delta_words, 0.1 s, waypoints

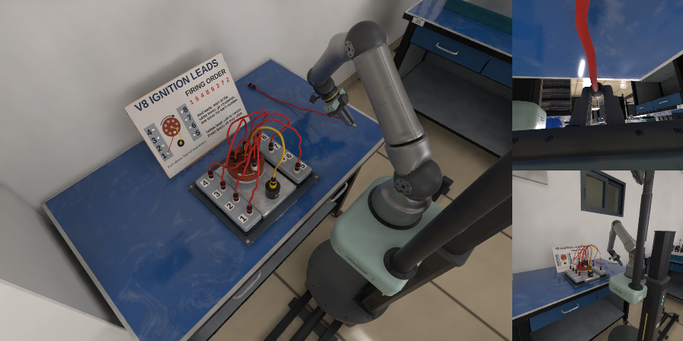R 370 891 853, 64 68 -35, 48 0 88, 15. Base. Camera 1768, 0 82 57, 100 0 0

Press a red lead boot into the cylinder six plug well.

R right 22 up 34 near 38 tipaway 4 ccw 8 tipleft 9 close 15 B500500500
